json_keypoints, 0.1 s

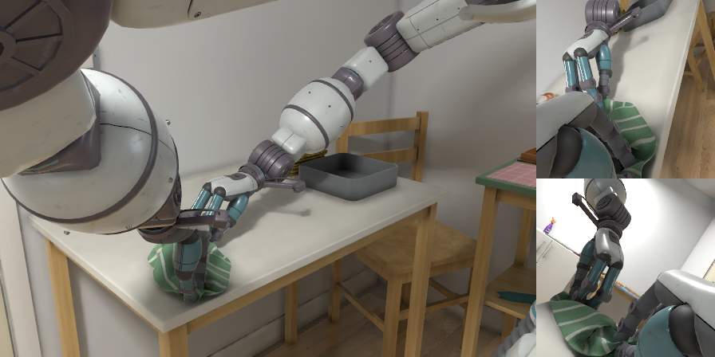R 537 156 31, 1 61 -79, 0 79 61, 0, tips 24 56 150, 33 71 154, 6 66 152. L 438 284 19, 3 -4 -100, -57 82 -5, 6, tips 22 -48 151, 29 -73 153, 6 -76 154. Camera -117 753 439, 61 -73 -30, -77 -64 0
{"right": {"points": [536.0, 83.0, 125.9, 536.8, 148.0, 24.5, 536.8, 163.9, 36.7], "thumb": [23.7, 56.0, 149.7], "index": [32.7, 71.1, 154.1], "middle": [6.4, 65.8, 152.2]}, "left": {"points": [433.9, 288.3, 138.8, 430.2, 294.3, 18.3, 444.8, 273.2, 19.6], "thumb": [22.2, -48.1, 150.6], "index": [29.4, -72.5, 153.3], "middle": [5.9, -75.9, 153.9]}}

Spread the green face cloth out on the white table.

{"right": {"points": [536.5, 83.4, 125.9, 537.2, 148.4, 24.5, 537.3, 164.3, 36.6], "thumb": [26.1, 81.8, 136.6], "index": [29.2, 48.9, 143.9], "middle": [6.4, 58.7, 148.5]}, "left": {"points": [434.2, 289.5, 135.8, 425.7, 302.4, 15.0, 449.6, 268.0, 16.9], "thumb": [21.2, -36.1, 152.6], "index": [29.4, -79.5, 154.3], "middle": [5.9, -79.9, 153.9]}}
